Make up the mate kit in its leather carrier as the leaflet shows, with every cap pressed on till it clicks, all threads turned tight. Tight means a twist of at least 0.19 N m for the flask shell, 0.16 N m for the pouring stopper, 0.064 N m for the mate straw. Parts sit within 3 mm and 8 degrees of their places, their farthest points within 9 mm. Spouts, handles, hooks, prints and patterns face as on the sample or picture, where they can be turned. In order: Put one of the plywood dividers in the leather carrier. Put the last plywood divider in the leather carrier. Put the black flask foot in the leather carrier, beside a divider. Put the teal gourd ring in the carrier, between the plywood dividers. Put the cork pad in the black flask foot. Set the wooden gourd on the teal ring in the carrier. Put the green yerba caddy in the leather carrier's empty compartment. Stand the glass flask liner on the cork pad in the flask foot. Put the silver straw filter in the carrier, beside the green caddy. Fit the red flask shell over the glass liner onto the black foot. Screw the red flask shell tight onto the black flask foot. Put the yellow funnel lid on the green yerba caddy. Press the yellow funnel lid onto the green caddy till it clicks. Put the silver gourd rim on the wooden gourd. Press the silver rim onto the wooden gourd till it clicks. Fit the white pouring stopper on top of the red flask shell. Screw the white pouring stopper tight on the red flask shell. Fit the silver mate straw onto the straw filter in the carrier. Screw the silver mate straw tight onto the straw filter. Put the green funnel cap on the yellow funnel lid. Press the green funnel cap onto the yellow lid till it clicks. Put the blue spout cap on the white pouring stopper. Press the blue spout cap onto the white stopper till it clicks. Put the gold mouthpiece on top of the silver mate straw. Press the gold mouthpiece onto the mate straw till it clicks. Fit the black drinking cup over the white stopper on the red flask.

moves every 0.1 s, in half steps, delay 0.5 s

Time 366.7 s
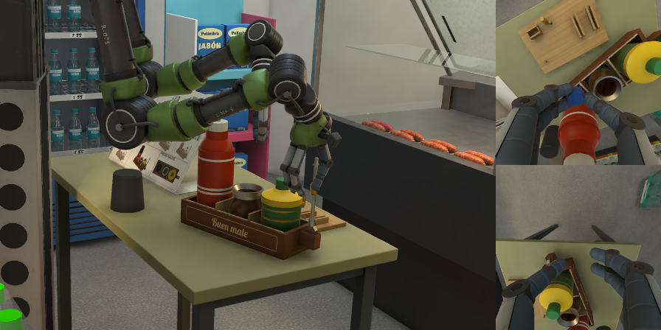C517 R537623612500600500423500437032t500475645i512524646m488524646e445597623 L512615692500600500509500400013t500514645i512484647m488485647e434596731

L455504491502488501500
L478510496
L489508499500498500500
hold
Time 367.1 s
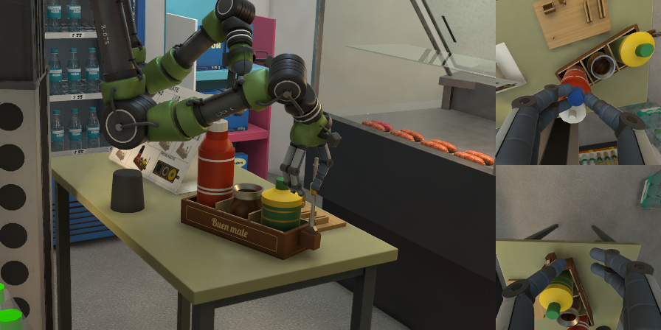C517 R537623612500600500423500437032t500475645i512524646m488524646e445597623 L496600689500600500527500404013t500514645i512484647m488485647e428597731

hold
hold
L497502501502500501500
L497504501506500501500
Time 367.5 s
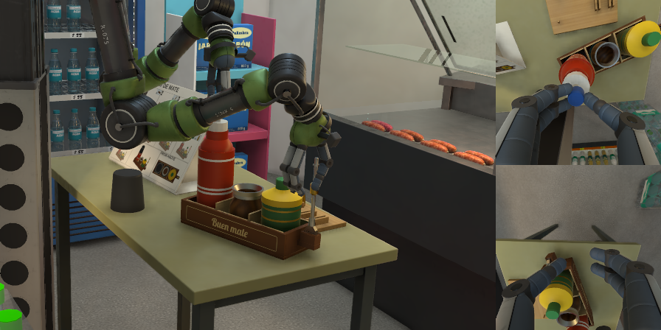C517 R537623612500600500423500437032t500475645i512524646m488524646e445597623 L487599687500600501536501407013t500514645i512484647m488485647e422598733

L497510501
L497514501
L496518503502500501500
L496518503
L497518501
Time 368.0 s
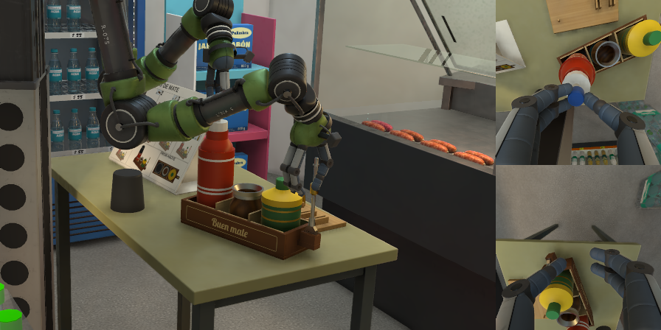C517 R537623612500600500423500437032t500475645i512524646m488524646e445597623 L487599687499600501536501407013t500514645i512484647m488485647e421598733

L497516501
L497512501
hold
Lt500492497i500510496
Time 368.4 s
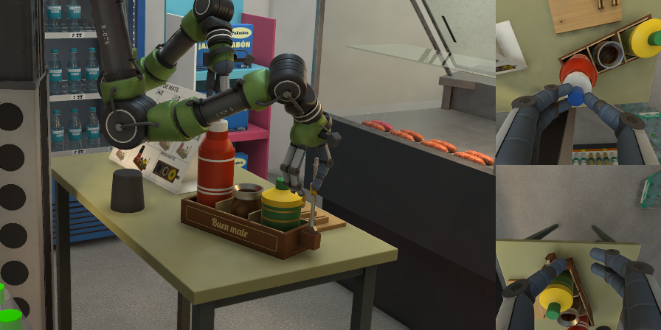C517 R537623612500600500423500437032t500475645i512524646m488524646e445597623 L487601687499600503536504407013t500514645i512484647m488485647e421598733

hold
hold
Lt500496499i500504499m500504499
Lt500499500i500500501m500499500
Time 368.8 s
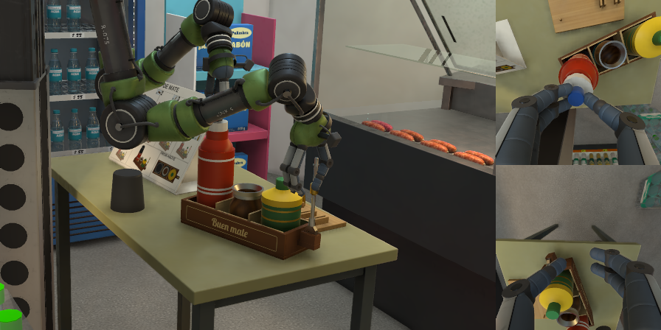C517 R537623612500600500423500437032t500475645i512524646m488524646e445597623 L487604687499600504536504407013t500514645i512484647m488485647e419598734

Lt500501500i500498500m500498500
Lt500502500i500497500m500497500
Lt500504500i500496500m500497500
Lt500509500i500492500m500492500
Lt500516500i500485500m500485500
Li500488500
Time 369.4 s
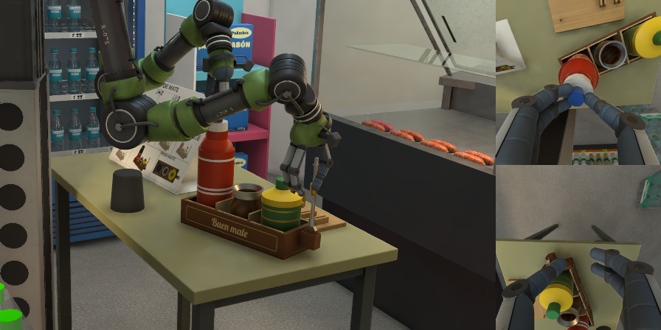C517 R537623612500600500423500437032t500475645i512524646m488524646e445597623 L487604687499600504536504407016t500516645i512483647m488484647e419598734

hold
hold
hold
Lt500501500
L498492499
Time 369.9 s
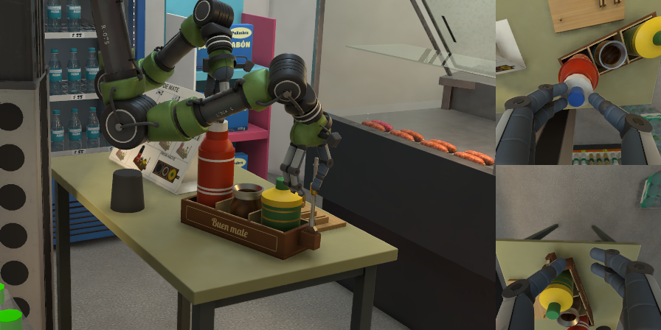C517 R537623612500600500423500437032t500475645i512524646m488524646e445597623 L487605687499600504536504407033t500525646i512475647m488475647e419598734

L499478497498500499500
L503468490
L506466478496500498500
L510474471496500498500
L512486466494500499500
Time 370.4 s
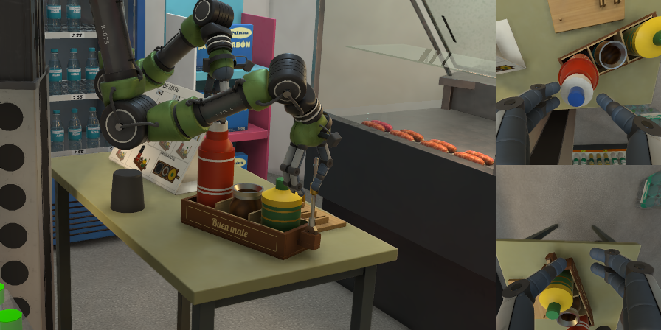C517 R537623612500600500423500437032t500475645i512524646m488524646e445597623 L487604687499600504536504407050t500534645i512467647m488467647e419598734

L509502473
L503512484
L497518496
L496520503
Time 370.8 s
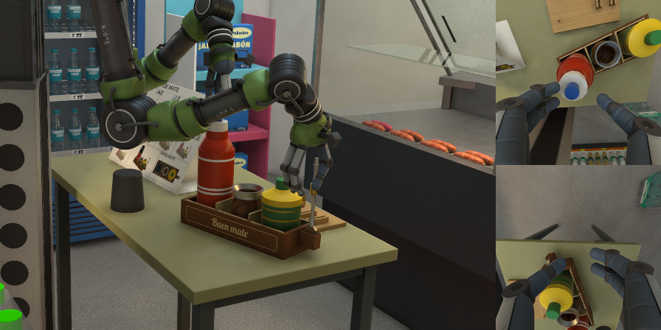C517 R537623612500600500423500437032t500475645i512524646m488524646e445597623 L487600685499600503536503407050t500534645i512467647m488467647e422598732

L496524505
L496530505
L496534503498500499500i500498501
L496540503m500497502
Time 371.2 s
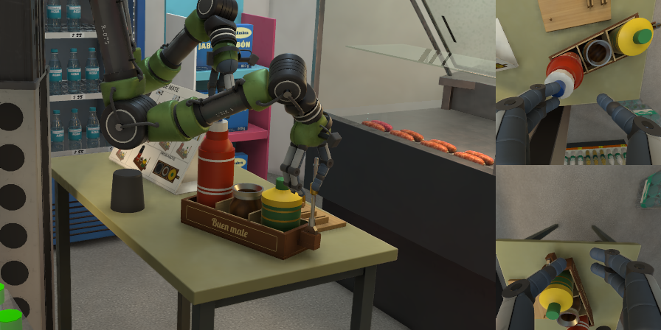C517 R537623612500600500423500437032t500475645i512524646m488524646e445597623 L490600680499600500536500407050t500534645i512467647m488467647e425597730

L496542503
L496542503i500496503m500496503
L496542503i500495504m500495504
L496544503i500494505m500494505
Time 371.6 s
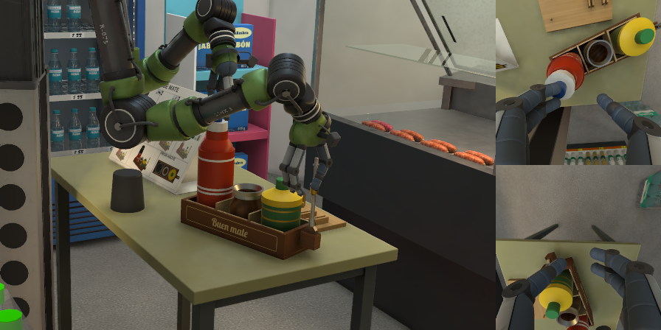C517 R536623612500600500423500437032t500475645i512524646m488524646e445597623 L489601680500600501536501407048t500534645i512469645m488469645e424597731

Li500493505
R502500501 L502500501500500500500i500492506m500493506
Li500491506m500492506
Lm500492505
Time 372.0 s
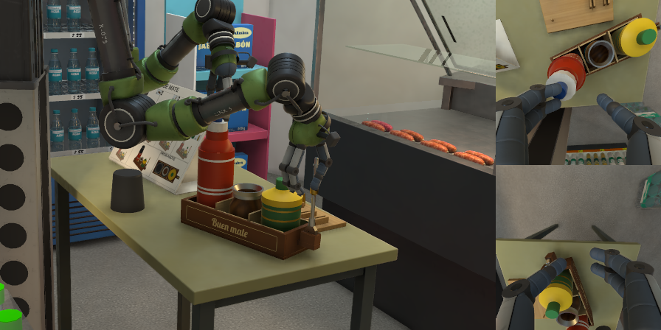C517 R536623612500600500423500437032t500475645i512524646m488524646e445597623 L489601681500600502536502407047t500534645i512470644m488470644e424597731

Li500493502m500494502
hold
Li500495500
L495508506i500496500m500496500
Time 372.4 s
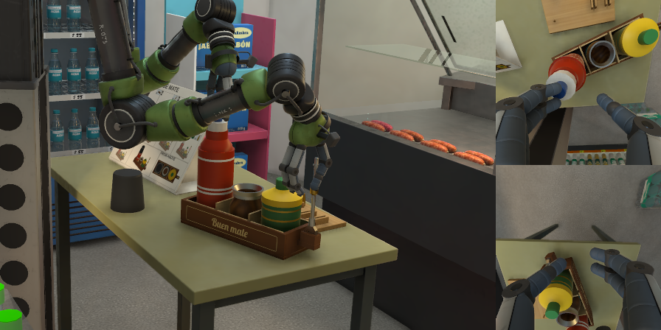C517 R536623612500600500423500437032t500475645i512524646m488524646e445597623 L489601680500600505536504407049t500534645i512468647m488468647e425597730

R499500502 L498506504
L498504504i500497499m500496500
L498502504m500497500
L496500503i500499499m500497499
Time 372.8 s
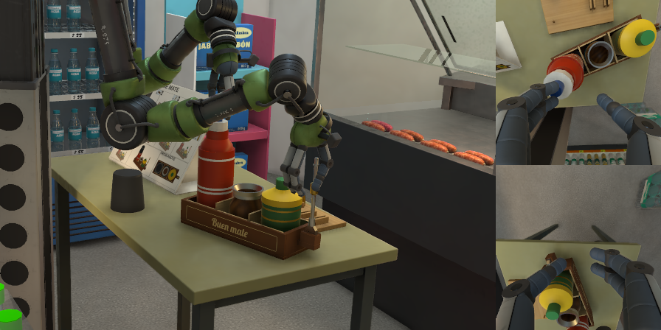C517 R537623612500600500423500437032t500475645i512524646m488524646e445597623 L490600680500600504536504407052t500534645i512465649m488465649e426597729

Li500503499m500498499
L495500502i500504499
L494500504496500498500m500503499
L494500504496500500500
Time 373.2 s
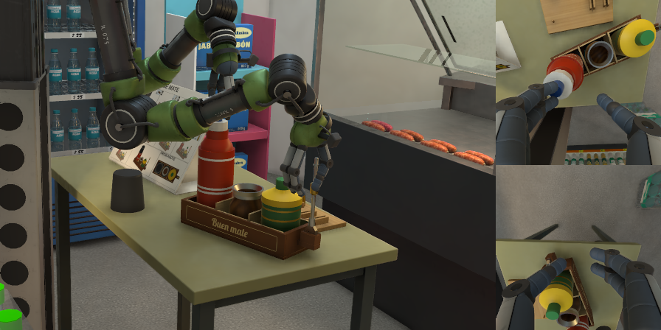C517 R537623612500600500423500437032t500475645i512524646m488524646e445597623 L490600680500600503536503407053t500534645i512463648m488465648e425597730

L493498505494500499500m500503500
L493498505
hold
hold
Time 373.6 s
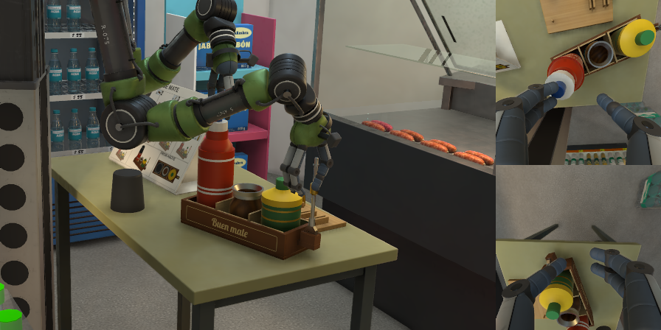C517 R537623612500600500423500437032t500475645i512524646m488524646e445597623 L489600680500600503536503407053t500534645i512465647m488463647e425597730

hold
hold
hold
hold
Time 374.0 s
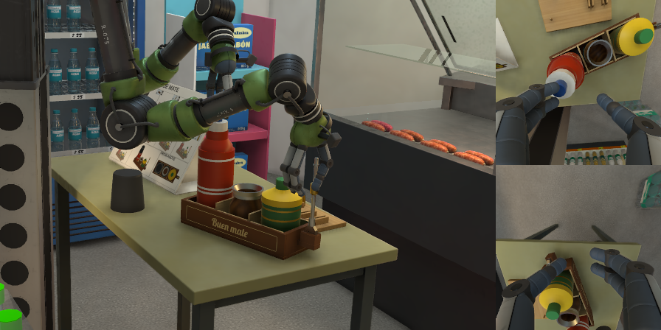C517 R537623612500600500423500437032t500475645i512524646m488524646e445597623 L489600681500600500536500407051t500534645i512466647m488466647e423598731

hold
L496502503
hold
hold
L497500501
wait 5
L497498501
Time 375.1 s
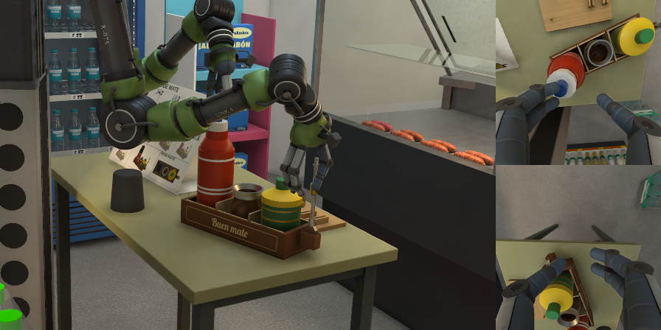C517 R537623612500600500423500437032t500475645i512524646m488524646e445597623 L488600681500600500536500407050t500534645i512467646m488467647e423598731

L497490501
L497480501
L499474502
L499476502
L499484502
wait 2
L496498503
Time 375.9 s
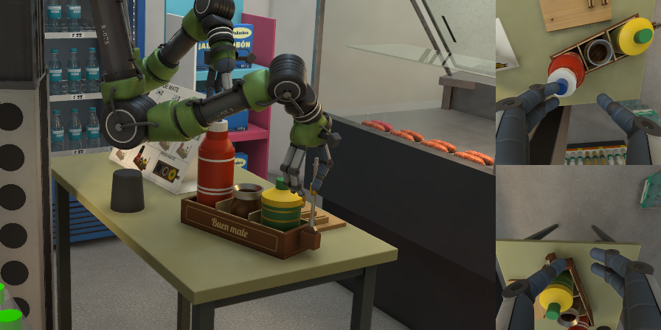C517 R537623612500600500423500437032t500475645i512524646m488524646e445597623 L488599681500600500536500407050t500534645i512466647m488467647e424598731

hold
hold
hold
L503488504500508500500t500496500i500504500m500505500
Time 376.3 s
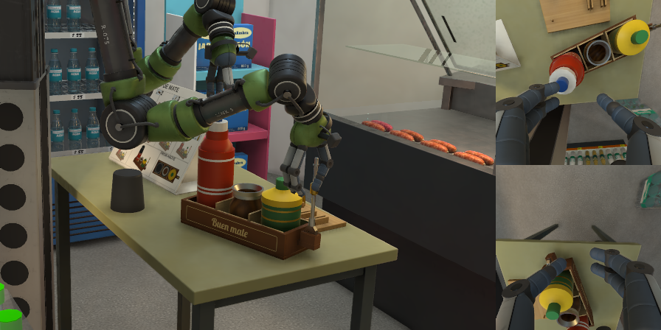C517 R537623612500600500423500437032t500475645i512524646m488524646e445597623 L489596681500600500536500407051t500534645i512466647m488467647e426597730

L513482509500516500500t500488500i500512500m500512500
L536492518500526500500t500495500i500505500m500504500
L557516528502536501500t500489497i500509498m500509498
L578548536504542500500t500497500i500503500m500504500
L588572539504544500500t500490497i500508498m500508498
L591588538504542500500t500477491i500518494m500519494
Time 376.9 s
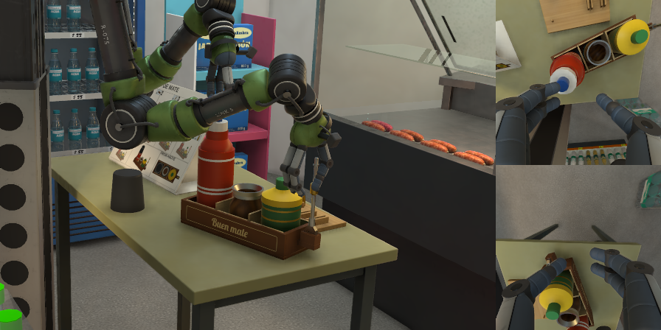C517 R537623612500600500423500437032t500475645i512524646m488524646e445597623 L489596681500600500535500406049t500533645i512467647m488468647e426597730

L587596536503542499500t500497500i500503500m500503500
L584600537504542497500t500509504i500495503m500494503
L580602537504542497500m500490503
L579604539504542497500
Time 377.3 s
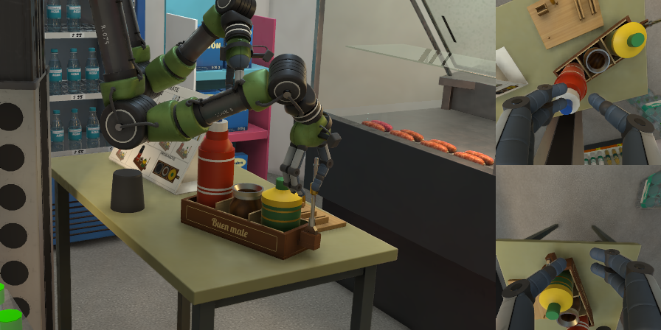C517 R537623612500600500423500437032t500475645i512524646m488524646e445597623 L499599686500600501514501401028t500522644i512477646m488478646e433596729

L576604540504544497500m500498500
L574600545504546497500
L570594548504548495500
L561586552502548496500
